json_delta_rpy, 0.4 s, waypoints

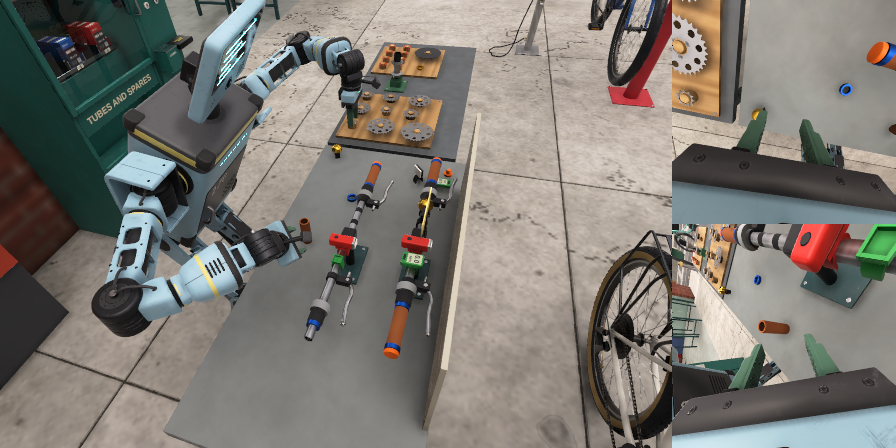R 422 -178 162, 3 74 -68, 62 -54 -57, 56. L 430 377 221, 0 -1 -100, 1 -100 1, 46. Base. Camera 801 -831 987, -25 65 -72, 95 30 -6

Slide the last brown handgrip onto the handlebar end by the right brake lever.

{"right": {"position": {"x": -28.8, "y": 87.4, "z": -10.3}, "rotation": {"roll": -15.4, "pitch": -17.8, "yaw": 26.6}}, "left": {"position": {"x": 0.0, "y": 0.1, "z": -0.1}}, "base": {"forward": 0.0, "left": 0.1, "turn_left": 0.0}}
